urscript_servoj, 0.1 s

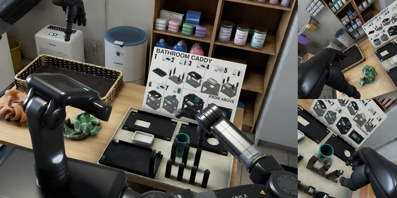R joints 87 65 -83 111 60 -70 54, 507 -303 156, 0 0 -100, 100 -6 0, 21, tips 15 21 124, 15 72 125, 7 44 74, -10 40 66, -22 39 59. L joints 129 28 -74 74 85 -105 45, 490 152 524, 0 0 -100, -100 0 0, 96, tips 15 12 123, 21 -106 124, 4 -106 125, -13 -107 122, -28 -104 102. Torso joints 312. Base. Camera -421 -273 996, 79 15 -59, 23 -97 6
servoj([1.5269, 1.1332, -1.4521, 1.9298, 1.0541, -1.2187, 0.9347]) # right
rq_move(198) # right
set_thumb([0.015, 0.021, 0.124]) # right
set_index([0.015, 0.072, 0.125]) # right
set_middle([0.007, 0.044, 0.074]) # right
set_ring([-0.010, 0.040, 0.066]) # right
set_little([-0.022, 0.039, 0.059]) # right
servoj([2.2429, 0.4946, -1.2994, 1.2910, 1.4913, -1.8283, 0.7882]) # left
rq_move(0) # left
set_thumb([0.015, 0.012, 0.123]) # left
set_index([0.021, -0.106, 0.124]) # left
set_middle([0.004, -0.106, 0.125]) # left
set_ring([-0.013, -0.107, 0.122]) # left
set_little([-0.028, -0.104, 0.102]) # left
set_torso([0.312])
set_base([0.000, 0.000, 0.0000])

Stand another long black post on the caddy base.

servoj([1.5186, 1.1325, -1.4556, 1.9324, 1.0425, -1.2125, 0.9431]) # right
set_ring([-0.010, 0.040, 0.065]) # right
set_base([0.000, 0.000, -0.0001])
